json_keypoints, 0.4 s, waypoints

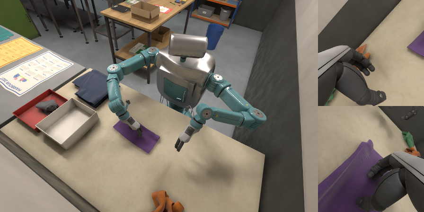R 590 -42 831, 0 1 -100, 5 100 1, 50, tips 15 16 124, 21 79 126, 4 82 125. L 546 245 932, 8 -1 -100, -99 8 -8, 50, tips 15 -14 124, 21 -79 125, 4 -79 125. Base. Camera 923 282 1684, -55 -29 -79, -54 84 7
{"right": {"points": [590.4, -42.7, 950.7, 588.4, -76.4, 830.4, 591.7, -6.8, 831.0], "thumb": [15.4, 15.8, 124.0], "index": [21.2, 78.9, 125.5], "middle": [4.1, 82.1, 125.3]}, "left": {"points": [536.3, 246.4, 1051.4, 510.8, 247.6, 929.1, 580.2, 241.9, 934.5], "thumb": [15.3, -14.5, 124.4], "index": [21.1, -79.0, 125.2], "middle": [3.9, -79.5, 125.2]}, "base": [0.0, 0.0, 0.000]}

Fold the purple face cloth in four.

{"right": {"points": [590.4, -42.7, 945.7, 588.3, -78.5, 825.4, 591.8, -4.6, 826.0], "thumb": [15.5, 12.3, 124.2], "index": [21.2, 80.8, 125.6], "middle": [4.1, 80.8, 125.2]}, "left": {"points": [535.2, 246.7, 1051.3, 511.0, 247.6, 928.7, 580.1, 242.0, 934.7], "thumb": [15.6, -14.5, 124.4], "index": [21.0, -78.5, 125.2], "middle": [3.9, -79.6, 125.2]}, "base": [-0.1, -0.2, -0.001]}
